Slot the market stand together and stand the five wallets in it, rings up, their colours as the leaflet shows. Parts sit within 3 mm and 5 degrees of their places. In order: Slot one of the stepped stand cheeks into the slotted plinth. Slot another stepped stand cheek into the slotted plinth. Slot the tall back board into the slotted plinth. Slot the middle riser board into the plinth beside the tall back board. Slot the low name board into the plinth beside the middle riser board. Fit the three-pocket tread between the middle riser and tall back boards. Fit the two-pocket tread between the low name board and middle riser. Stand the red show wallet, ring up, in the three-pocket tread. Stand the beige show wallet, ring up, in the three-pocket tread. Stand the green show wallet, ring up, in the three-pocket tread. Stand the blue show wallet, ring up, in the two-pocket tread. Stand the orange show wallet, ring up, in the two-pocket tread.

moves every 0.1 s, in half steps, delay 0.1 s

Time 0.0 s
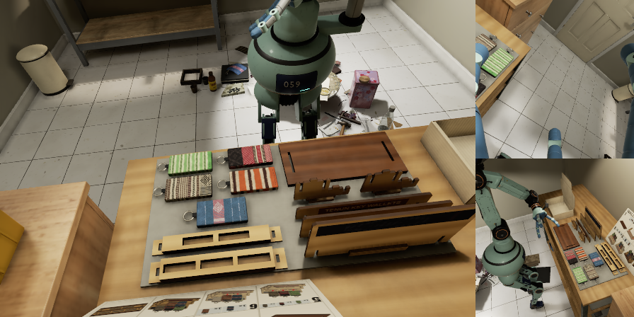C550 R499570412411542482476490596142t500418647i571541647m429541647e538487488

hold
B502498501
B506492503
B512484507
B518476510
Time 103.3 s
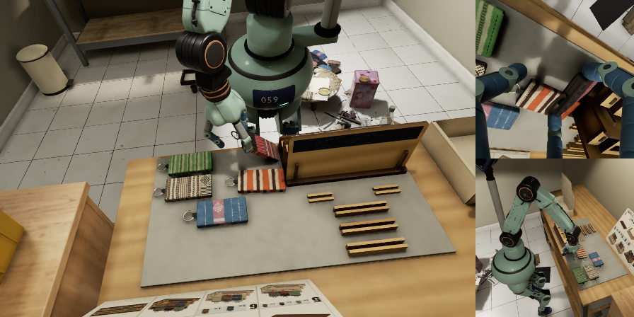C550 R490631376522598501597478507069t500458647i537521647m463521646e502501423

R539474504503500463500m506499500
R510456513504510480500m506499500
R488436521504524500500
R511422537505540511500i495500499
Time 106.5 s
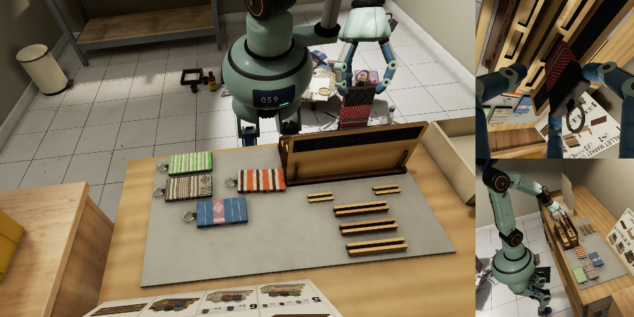C550 R556598377496590457510457410068t500458647i536521647m464522647e517488459

hold
hold
Ri497500499
hold
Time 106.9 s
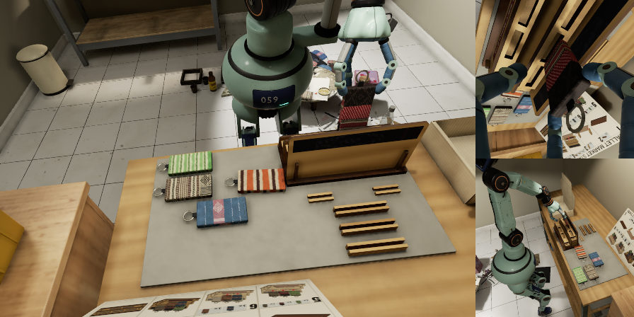C550 R556598377496590457510457410068t500458647i536521647m464521647e517487459

hold
hold
Ri498501500
hold
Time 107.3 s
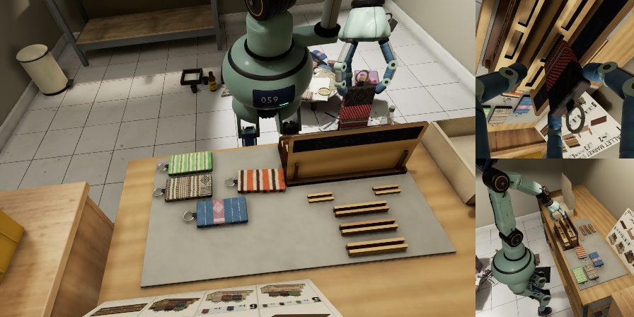C550 R556598377496590457510457410068t500458647i536521646m464521647e517487459

hold
Rm503500499
hold
hold
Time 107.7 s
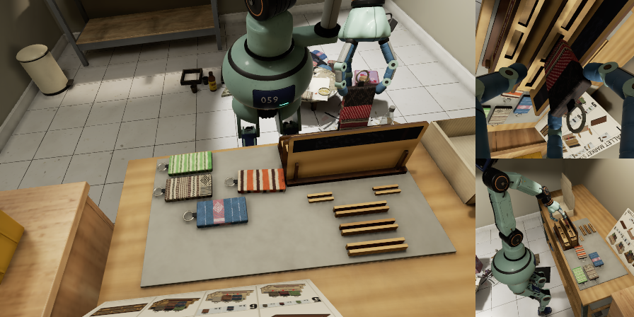C550 R556598377496590457510457410068t500458647i537522647m464521647e517487459

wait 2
Ri497499500
hold
Ri497499499
hold
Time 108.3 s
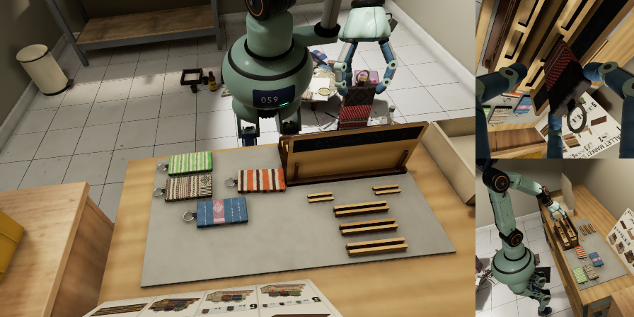C550 R556598377496590457510457410068t500458647i537521647m464521646e517487459

R499506498
R496512495500498500500m502499500
R497512497i497500500
R499510498
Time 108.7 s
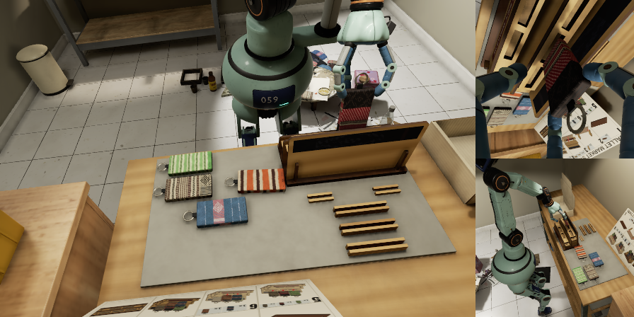C550 R556599376496590457511457410068t500458647i536521646m463521646e518488458

R500510500
R500510500m503500500
R503506503i496499500
R505502506
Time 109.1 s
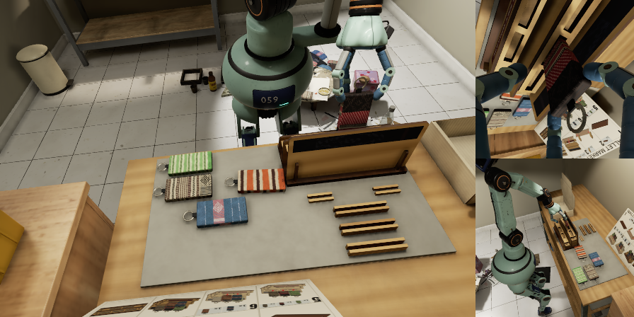C550 R556601376496590457511458410069t500458647i537521647m463521647e519488457

R506500508m504500500
R507502506
R504504500
R501506493m505500499
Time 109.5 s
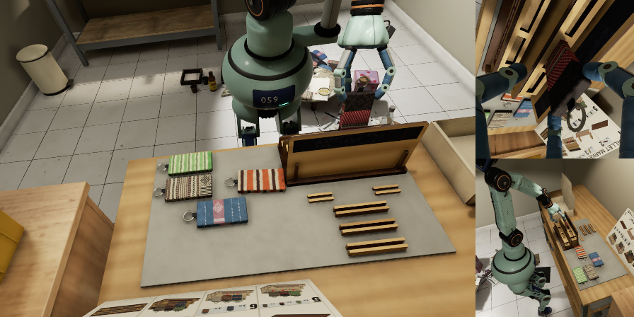C550 R557602378496590457511458410069t500458647i537521647m462521647e519488457

R500508485m506500499
R499508478i495500499
R498506477
R499504478
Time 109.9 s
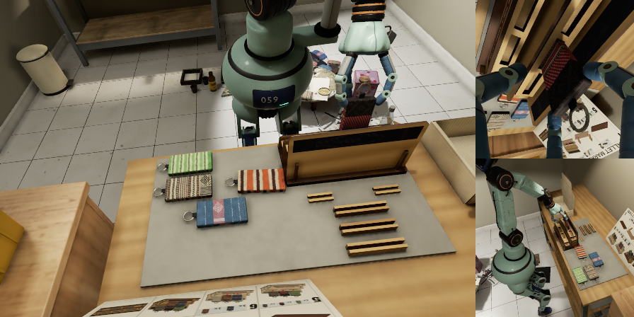C550 R557603375496590457511458410069t500458647i537521647m463521647e521488454

R501504482m506499499
R500504485i494499499
hold
R501502497
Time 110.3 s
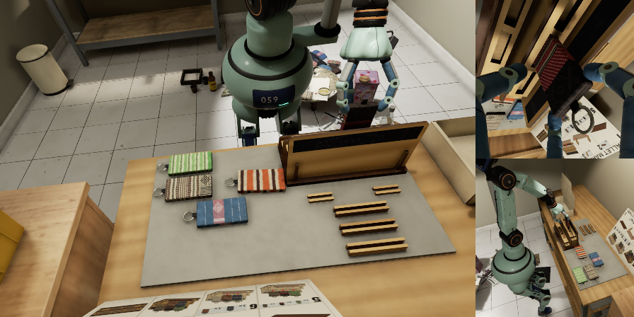C550 R557604370496590457511458410069t500458647i537522646m463521647e523489451

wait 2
Rt500494500i501502500m501502500
Rt500493500i502502500m500503500
R500502500i503503500m499503500
Ri503502500m499502500
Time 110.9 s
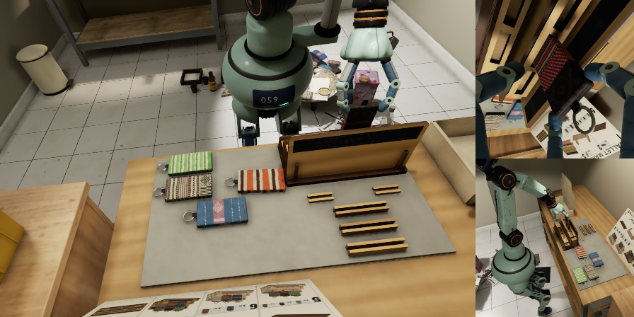C550 R557604370496590457511457410072t500455647i537522646m462522647e523489451

Rm498501500
Ri502500500
Ri502500500m498500500
R501500502m498499500
hold
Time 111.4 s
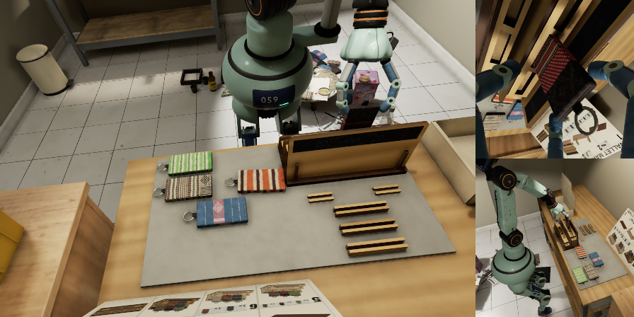C550 R557604370496590457511457410080t500451647i541524646m459525647e523489451

R499492503
R498484501
R500474500
R502470499
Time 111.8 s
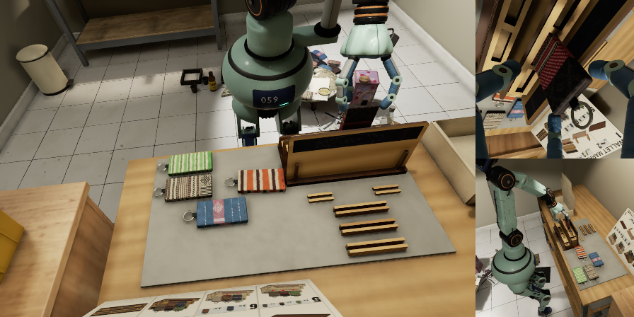C550 R557602371496590457511457410081t500451647i542524646m458524647e522489452

R501482502
R500494500
hold
hold
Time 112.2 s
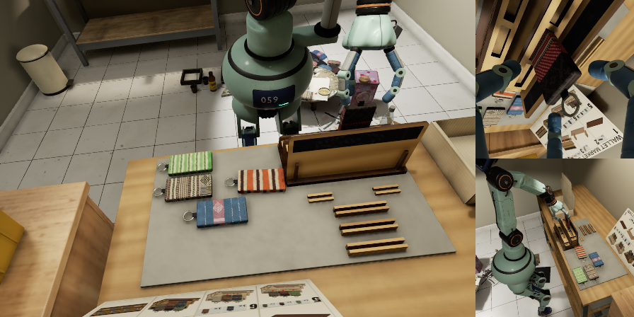C550 R557599371496590457511457410081t500451647i542524646m458524647e520488455

R492494512501498502500t500498500i503501500m498502500
R480488523503494503500
R455492526506488504500t500498500
R432500520508484503500
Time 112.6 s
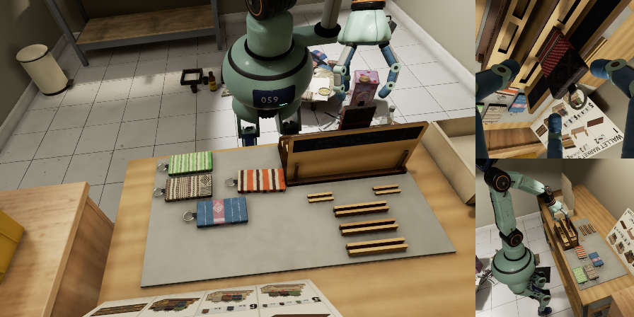C550 R554597374496591458514459410084t500450647i544525646m457525647e518488458

R421506510509482505500m499500500
R419510502508480507500
R420516498507478510500
R421516492507478510500
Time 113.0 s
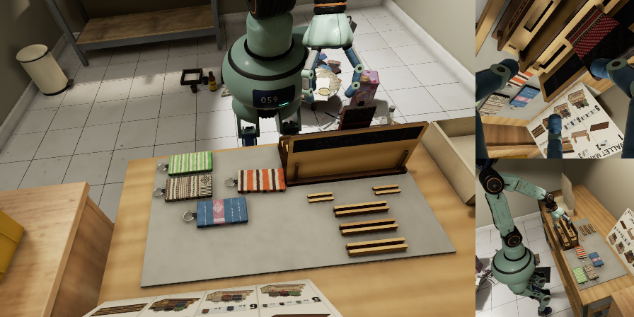C550 R536599376499593463529465411085t500449647i544525646m456525647e516487465

R421518491505476511500
R420520489504472514500
R415522489503470516500
R414524487501470517500
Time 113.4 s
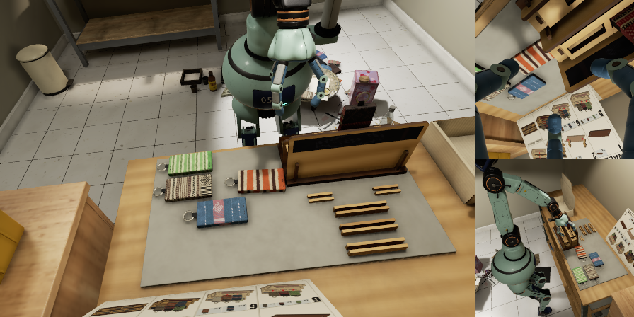C550 R518603373498594466548471417086t500449647i544525646m456525647e518487462

R413526483502468519500
R409528480503466521500
R404530478504462522500
R400532478505460524500
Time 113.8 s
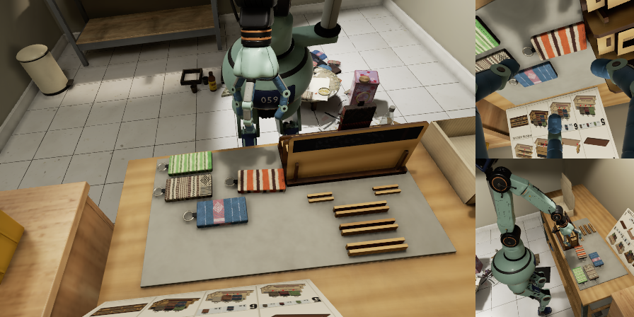C550 R499609370494594467571480432086t500449647i544525646m456525647e518488453

R396536475508460527500
R398536475510460526500
R397538473514460526500
R399540472517462527500
